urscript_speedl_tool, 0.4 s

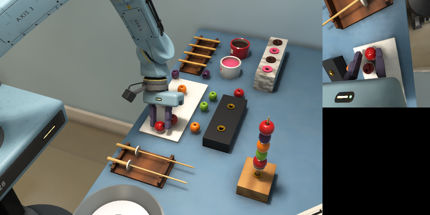R -53 710 710, -5 86 -51, -86 22 46, 34. Camera 740, -4 68 73, 100 5 0

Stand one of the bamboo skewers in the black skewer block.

speedl(in_tool([0.000, 0.006, -0.040, 0.00, 0.00, 0.00]), a=5)
rq_move(134)
